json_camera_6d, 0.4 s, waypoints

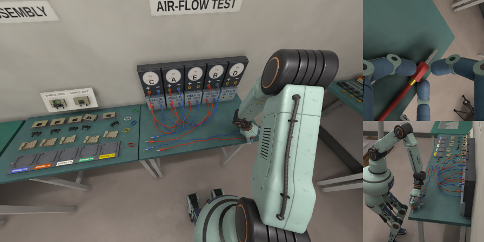R 457 100 772, 62 46 64, 39 52 -76, 22, tips 0 -19 133, 16 9 133, -17 10 133. Base. Head -10 54. Camera 693, 0 -59 -81
{"arm": {"position": [0.457, 0.100, 0.772], "rotation": [0.683, -0.716, -0.146, 0.388, 0.525, -0.758], "gripper": 0.022, "thumb": [0.000, -0.019, 0.133], "index": [0.016, 0.009, 0.133], "middle": [-0.017, 0.010, 0.133]}, "base": [0.000, 0.000, 0.000], "head": [-0.175, 0.943]}

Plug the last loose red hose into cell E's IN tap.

{"arm": {"position": [0.457, 0.103, 0.776], "rotation": [0.687, -0.713, -0.137, 0.391, 0.522, -0.758], "gripper": 0.012, "thumb": [0.000, -0.014, 0.133], "index": [0.011, 0.006, 0.133], "middle": [-0.013, 0.008, 0.133]}, "base": [0.000, 0.000, 0.000], "head": [-0.177, 0.940]}
